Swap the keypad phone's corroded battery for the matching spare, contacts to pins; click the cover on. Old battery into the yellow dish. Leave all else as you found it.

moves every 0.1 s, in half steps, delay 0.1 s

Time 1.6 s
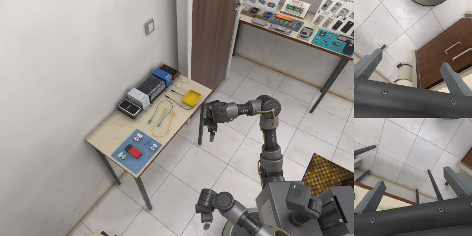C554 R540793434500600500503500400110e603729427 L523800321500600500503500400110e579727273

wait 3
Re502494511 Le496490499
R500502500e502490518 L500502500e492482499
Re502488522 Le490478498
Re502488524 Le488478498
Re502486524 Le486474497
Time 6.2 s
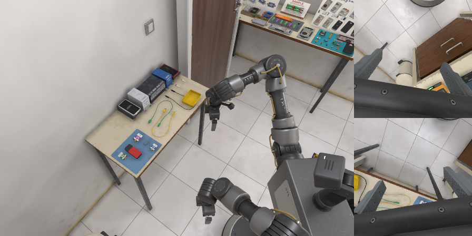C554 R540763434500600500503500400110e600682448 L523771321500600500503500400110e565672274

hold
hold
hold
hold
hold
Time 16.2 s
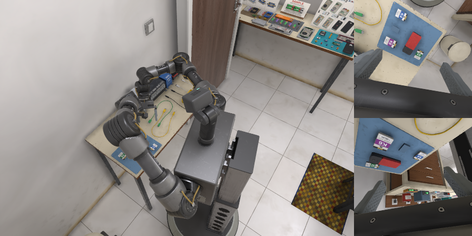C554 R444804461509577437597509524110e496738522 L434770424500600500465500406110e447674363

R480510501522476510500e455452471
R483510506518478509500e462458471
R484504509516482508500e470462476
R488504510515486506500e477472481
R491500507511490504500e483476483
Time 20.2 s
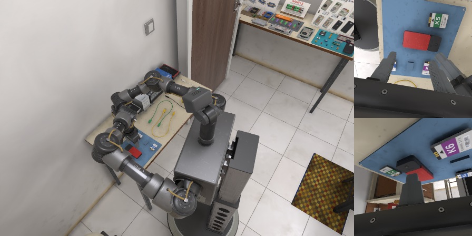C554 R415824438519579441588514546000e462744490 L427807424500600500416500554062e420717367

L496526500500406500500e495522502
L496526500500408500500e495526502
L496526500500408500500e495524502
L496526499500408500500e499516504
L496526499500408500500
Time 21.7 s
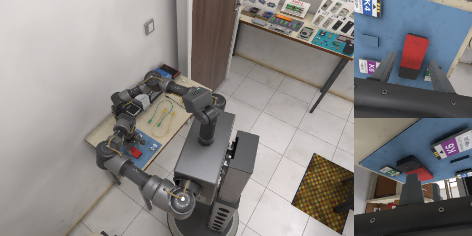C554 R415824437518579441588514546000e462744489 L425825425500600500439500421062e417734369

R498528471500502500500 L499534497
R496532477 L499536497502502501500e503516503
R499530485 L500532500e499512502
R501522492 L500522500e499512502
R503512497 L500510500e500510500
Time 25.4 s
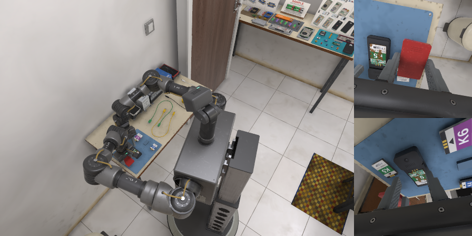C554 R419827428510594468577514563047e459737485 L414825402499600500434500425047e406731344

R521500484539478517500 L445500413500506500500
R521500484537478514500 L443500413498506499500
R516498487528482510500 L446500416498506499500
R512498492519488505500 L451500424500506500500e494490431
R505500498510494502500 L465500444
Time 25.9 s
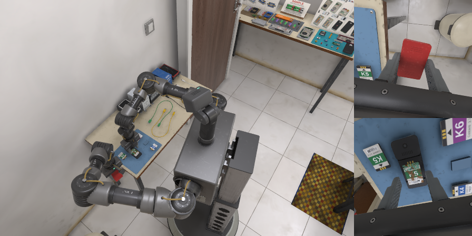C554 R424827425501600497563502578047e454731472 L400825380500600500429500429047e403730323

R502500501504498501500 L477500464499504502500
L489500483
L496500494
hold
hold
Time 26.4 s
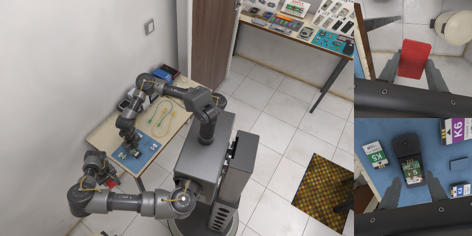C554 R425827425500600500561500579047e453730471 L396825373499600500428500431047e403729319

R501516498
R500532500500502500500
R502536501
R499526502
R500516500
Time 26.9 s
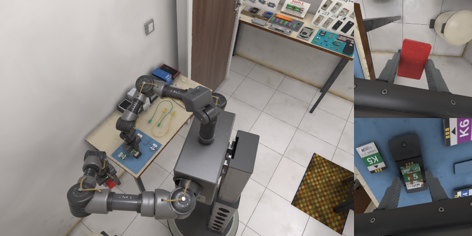C554 R425833425500600500562500578047e453735470 L396825373499600500428500431047e403729319

hold
hold
R500498500500500500492
hold
R500500500500500500492
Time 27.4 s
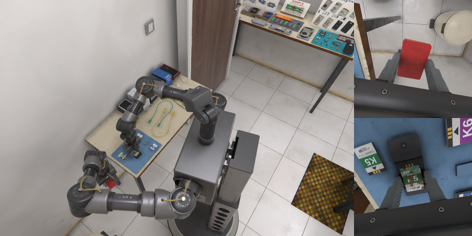C554 R425834425500600500562500578039e453735470 L396825373499600500428500431047e403729319

R500500500500500500492
R500500500500500500492
hold
R502500501500500500492
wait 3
R501486498
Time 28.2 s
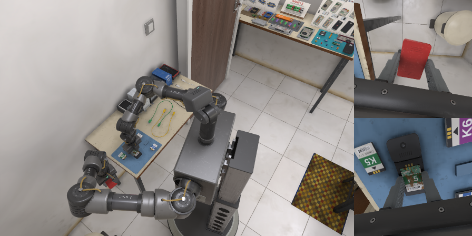C554 R425834425500600500562500578033e453735470 L396825373499600500428500431047e403729319

R502472501
R512454513
R527446531e519450535
R547458556e532458563
R565482578
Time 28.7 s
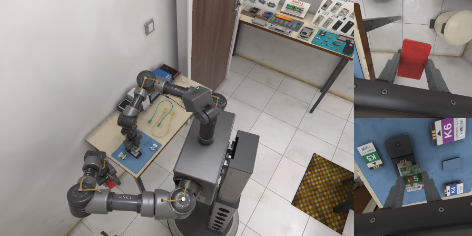C554 R430823430499600500562500579033e456727478 L396825373499600500428500431047e403729319

R577498591
R578500593
R579500591
R576500588e571494584
R578500589e577492580
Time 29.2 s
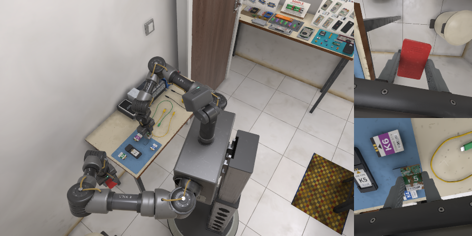C554 R449823454499600500562501578033e472726502 L396825373499600500428500431047e403729319

R577500591
R578500593
R577502591
R578502589
R578500589
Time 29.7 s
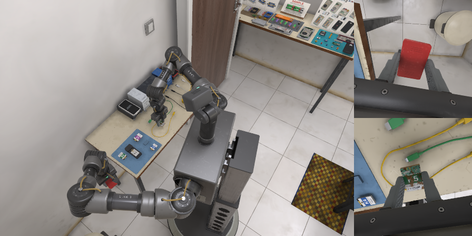C554 R468824477500600500562501578033e498726522 L396825374499600500428500431047e403729319

R579500591e624504551
R577500591
R577500591
R577500591
R577500591
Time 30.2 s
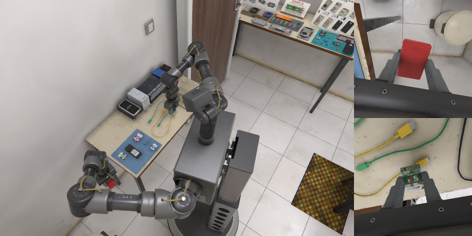C554 R488824500500600500562501579033e532730533 L396825373499600500428500431047e403729319

R577502591
R577502591
R576500593
R573500589
R570500582
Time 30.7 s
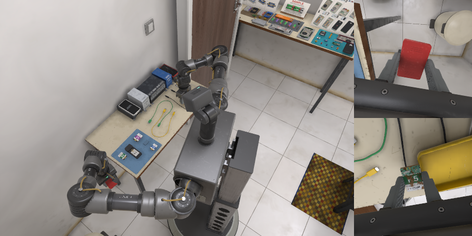C554 R507824523500600499562501578033e564739532 L396825373499600500428500431047e403729319

R555500565
R537500544
R517498523
hold
hold
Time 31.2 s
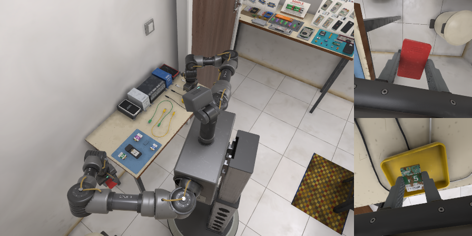C554 R516824533500600500562500578033e574743529 L396825373499600500428499431047e403729319

R498500499
hold
R504508500
R513520500
R516536502
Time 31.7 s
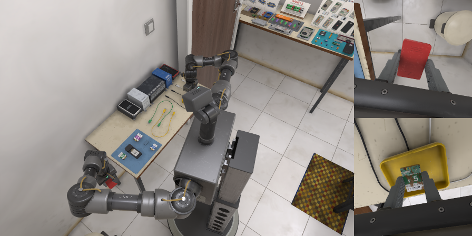C554 R517826533500600500562500579033e574743529 L396825373499600500428500431047e403729319

R513548500
R506546500
R502532501
R500516500500500500510
hold
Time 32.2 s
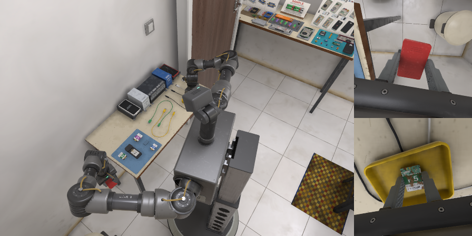C554 R518835533500600500562500578033e574744529 L396825373499600500428499431047e403729319

hold
hold
hold
hold
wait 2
R500482500
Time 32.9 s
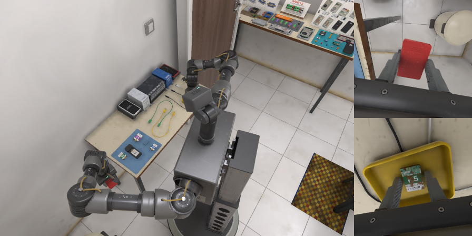C554 R518835533500600500562500578043e574744529 L396825373499600500428499431047e403729319

R498464499
R496460494
R492466488
R490470488
R488470487500500500500
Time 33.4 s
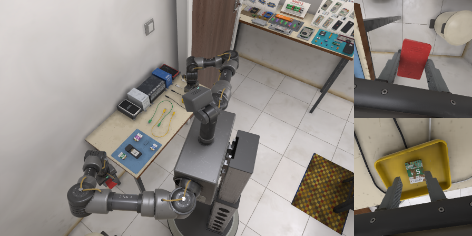C554 R517827532500600500562500578043e574743529 L396825373499600500428499431047e403729319

R487468489500500500504e492484504 Le502500501
R471476470
R444488443500498500500
R424498425e412494523 Le499500502
R417502420e397500524
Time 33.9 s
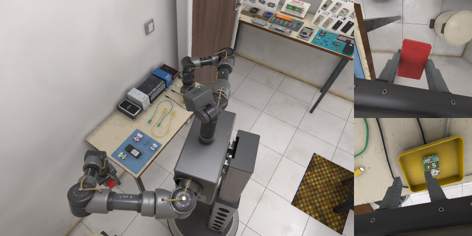C554 R506822521500600501561500579043e563740532 L396825373499600500428499431047e403729319

R417506418498498499500e389498518
R417504418e379482510
R420504417e369466502 Le500498500
R420504417500498500500e360454491
R419502419e362462481
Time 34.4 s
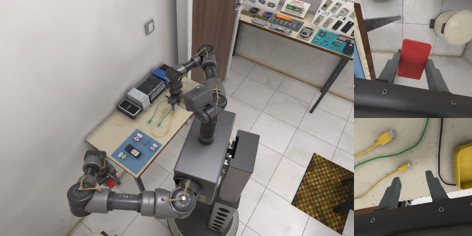C554 R486823500500600500560500580047e531734533 L396825373499600500428499431047e403729319

R419502421e369476473
R420504421e372486461
R419504419500498500500
R419504419
R419504419499498502500
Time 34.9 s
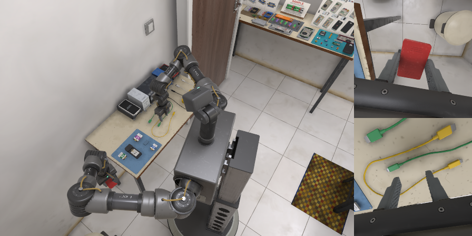C554 R465824480501600501560499580047e498730523 L396825374499600500428499431047e403728319

R419504419499498502500
R419504419
R420504421500498500500e413500431
R419504419e417500424
R419504419500498500500e423502420
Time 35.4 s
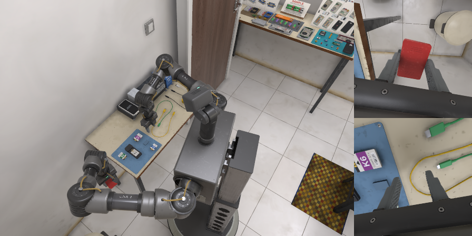C554 R445826459500600501558499581047e474731505 L396825373499600500428499431047e403729319

R417504418e428506418
R417504418499498502500e434506414
R417504418499498502500
R419504419
R419504419499498502500
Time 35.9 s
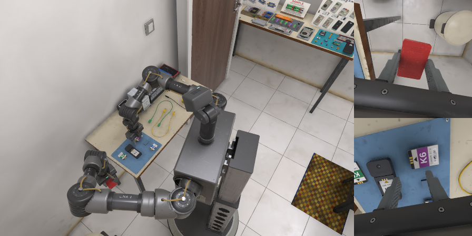C554 R424827438501600500557499582047e458733482 L396825373499600500428499431047e403729319

R422504422
R424504425
R436502438
R455502455
R475502476499498502500
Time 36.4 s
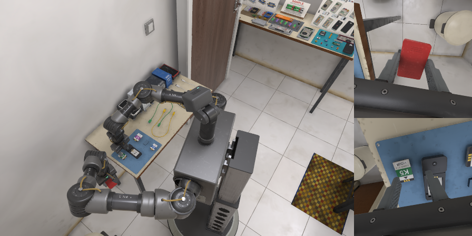C554 R407828421500600500557500582047e449736458 L396825373499600500428500431047e403728319

hold
hold
hold
hold
R498508499502500501496
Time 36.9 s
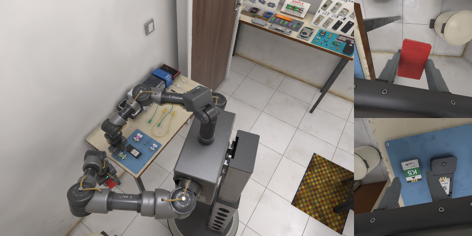C554 R406828420500600500556500583047e449736457 L396825373499600500428500431047e403728319

R497520501
R497528501
R499530502
R500526500
R500518500
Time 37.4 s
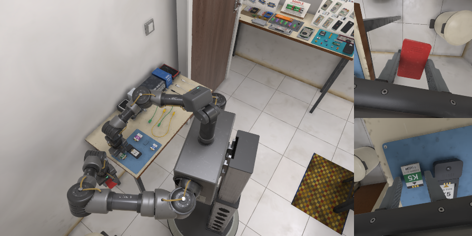C554 R405834420500600500556500583043e449741455 L396825373499600500428500431047e403728319

R500508500500500500500
hold
hold
R500500500500500500492
hold
hold
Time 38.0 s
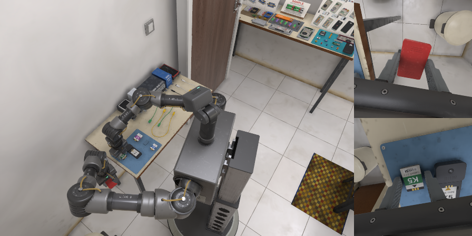C554 R405835420500600500556500583035e449741455 L396825373499600500428500431047e403728319

R500500500500500500492
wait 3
R500500500500500500492
hold
hold
R502484501
R502466501500496500500
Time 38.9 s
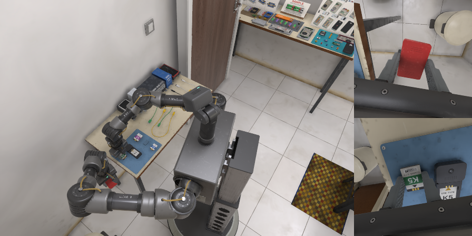C554 R405834420500600500556500583033e449741455 L396825373499600500428500431047e403728319

R504456501500480500500
R510456502500458500500
R516472504500436500500e505454510
R517490506500420500500e505464510
R517500506501414498500
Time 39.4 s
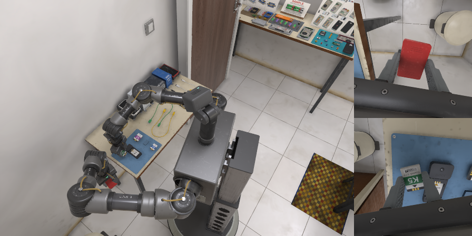C554 R408827421499600501518500598033e450731458 L396825373499600500428500431047e403729319

R518500504500412500500
R519502505498412499500
R519500505498412499500
R519500505500412500500
R519500507500412500500
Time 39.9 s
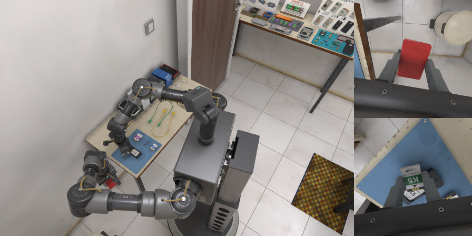C554 R412827422499600500444500583033e451725460 L396825373499600500428500431047e403729319

R519502507500412500500
R517502506500412500500
R519502505500410500500
R519500505500410500500e503486503
R518500504500412500500e503494510
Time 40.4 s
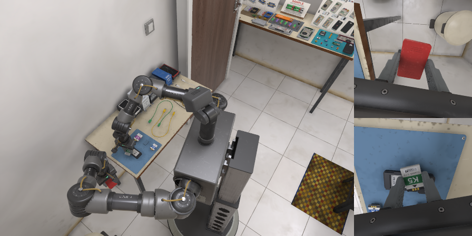C554 R417827423499600500402500519033e452720460 L396825373499600500428500431047e403729319

R518502504500412500500e503500514
R519502505501412498500e503500514
R519500507501412498500e504500517
R517500506500418500500
R516502504500426500500
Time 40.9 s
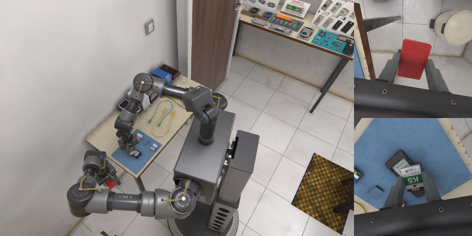C554 R421828425500600500416500446033e453720463 L396825373499600500428500431047e403729319

R514500503500442500500 L500498500
R510500502500458500500
R506500502500476500500
R502500501
hold
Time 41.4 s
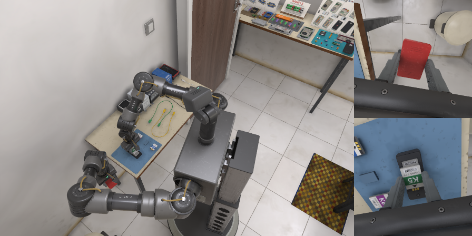C554 R424828425500600500438500421033e453718463 L396825373499600500428500431047e403728319

hold
R503512497
R507522494
R508526496
R503518499
R503514499
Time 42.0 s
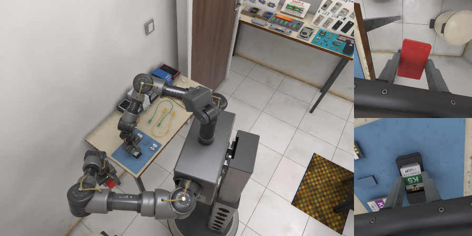C554 R424832425500600500438500422033e452721462 L396825373499600500428500431047e403728319

R501510498
R500506500
R500502500
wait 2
R500502500500500500514
hold
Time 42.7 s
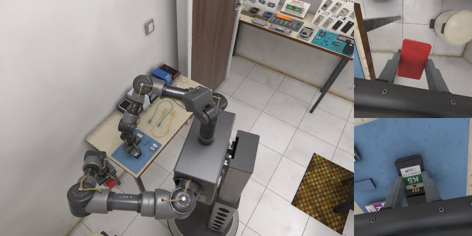C554 R425833424500600500438500422033e452722462 L396825373499600500428500431047e403728319

hold
hold
R500490500 L504500508
R502472501 L511500521500498500500
R510454514 L523502543500496500500
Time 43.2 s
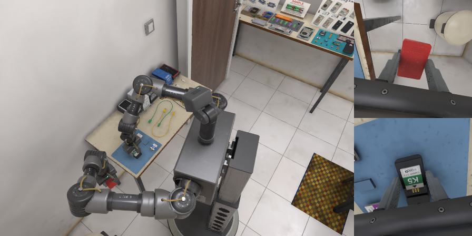C554 R425832424500600500438500422047e452720462 L396825374499600500428500431047e403729321

R524446539 L534502564500494500500
R540452564 L541502584500494500500
R553470586 L546502594500494500500
R561484595 L550504595500494500500
R564490598e555488598 L550504595502494501500e523508592
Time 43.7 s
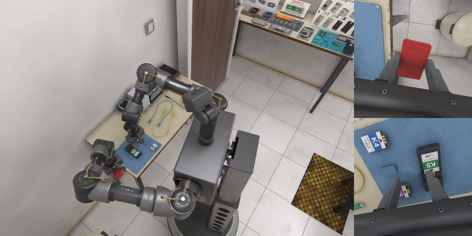C554 R433822438500600500438500422047e461711479 L405826393500600500431500427047e405732340

R562488596e562502604 L548504595502494501500e532506591
R561490593e569518607 L548504595502492501500e534508592
R551492581e563516588 L549504593500492500500
R537494561 L546504588500494500500
R522494534 L537502572500496500500
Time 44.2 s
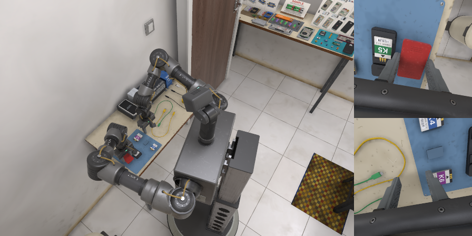C554 R447820461500600499438499422047e477712502 L417827417500600500436499423047e414734363

R508498512 L527502548502496501500
L514500526
L505500510
R500500500 L500500504
hold
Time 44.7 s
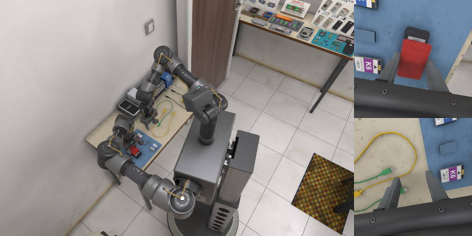C554 R449819464500600500438500422047e478712503 L422827426499600500438500422047e418735370

hold
L510506491
L516514485
L516516485
L511514489
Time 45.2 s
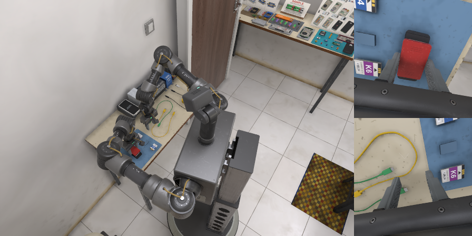C554 R449819464500600500438500422047e478712504 L424829425499600500438500422047e417737369

L506512496
L503512499
L499510502
L497508501
L498506499
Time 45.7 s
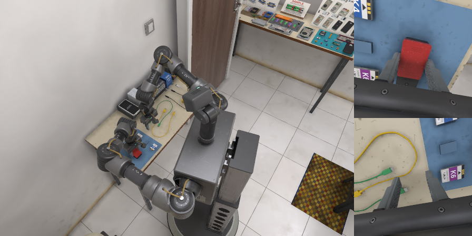C554 R449819464500600500438500422047e478712504 L425832424499600500438500422047e417739369

L500506500
L500504500
L500502500
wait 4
L500506500
L500512500
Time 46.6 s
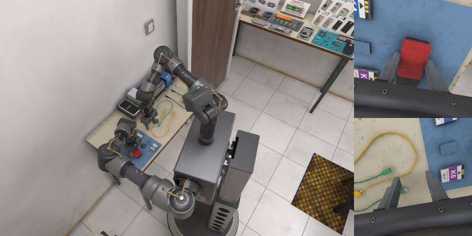C554 R449819464500600500438500422047e478712504 L425833424499600500438500422047e417740369

L500516500
L500522500
hold
hold
L500512500
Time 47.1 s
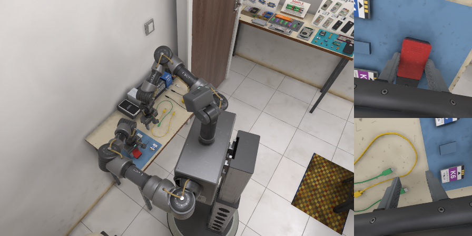C554 R450819464500600500438500422047e478712504 L425833424499600501438500422047e417740369

L500506500
L500498500
L500492500
L500490500
hold
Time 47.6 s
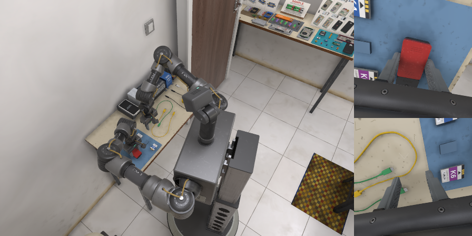C554 R449819464500600500438500422047e478712503 L425832424499600500438500422047e417740369

hold
hold
L500504500
L500506500500500500515e499498504
L501506498
hold
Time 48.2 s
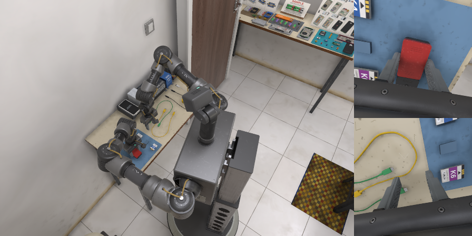C554 R449819464500600500438500422047e478712504 L425833424499600500438500422048e417739369

hold
L500498500
L500486500
L499470497
L495448490500502500500
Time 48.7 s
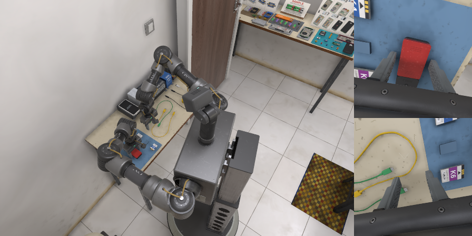C554 R449819464500600500438500422047e478712504 L425831424499600500438500422062e417737368

L491432479500506500500
L484430464500510500500e485438465
L477438453498512499500e484428456
L479454458499512497500e489440462
L487470472499508497500
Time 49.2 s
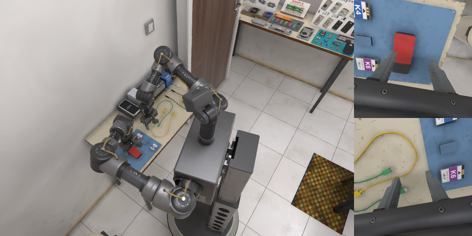C554 R449819464500600500438500422047e478712504 L421816416499600500433500426062e413723359

L495486485
L498494495500502500500
hold
hold
hold
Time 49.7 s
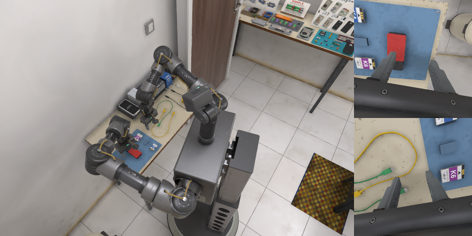C554 R449819464500600500438500422047e478712504 L420813414500600500430500428062e413721357

hold
hold
hold
hold
L500500500
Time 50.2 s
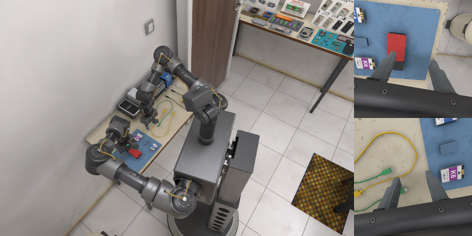C554 R449819464500600500438500422047e478712504 L420813414500600500430500428062e413721357

hold
